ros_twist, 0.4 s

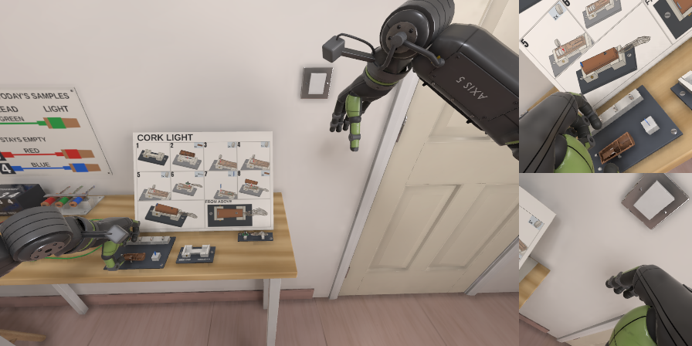R 549 -203 1109, 0 0 -100, 100 0 0, 96, tips 15 -12 123, 21 106 124, 4 106 125, -13 107 122, -28 104 102. L 449 320 842, 3 0 -100, -100 2 -3, 28, tips 16 -17 107, 16 -77 107, 6 -44 75, -10 -40 66, -21 -39 60. Base. Camera 112 -1 1275, 86 -2 -52, -2 -100 0

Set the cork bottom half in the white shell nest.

right_twist: {linear: {x: 0.000, y: 0.000, z: 0.000}, angular: {x: 0.00, y: 0.00, z: 0.00}}
right_gripper: {position: 0.096}
right_thumb: {thumb_x: 0.000, thumb_y: 0.000, thumb_z: 0.000}
right_index: {index_x: 0.000, index_y: 0.000, index_z: 0.000}
right_middle: {middle_x: 0.000, middle_y: 0.000, middle_z: 0.000}
right_ring: {ring_x: 0.000, ring_y: 0.000, ring_z: 0.000}
right_little: {little_x: 0.000, little_y: 0.000, little_z: 0.000}
left_twist: {linear: {x: 0.011, y: 0.004, z: -0.016}, angular: {x: 0.00, y: 0.00, z: 0.00}}
left_gripper: {position: 0.020}
left_thumb: {thumb_x: 0.003, thumb_y: -0.011, thumb_z: 0.002}
left_index: {index_x: 0.003, index_y: 0.024, index_z: 0.002}
left_middle: {middle_x: 0.000, middle_y: 0.000, middle_z: 0.000}
left_ring: {ring_x: 0.000, ring_y: 0.000, ring_z: 0.000}
left_little: {little_x: 0.000, little_y: 0.000, little_z: 0.000}
cmd_vel: {linear: {x: 0.000, y: 0.000}, angular: {z: 0.000}}
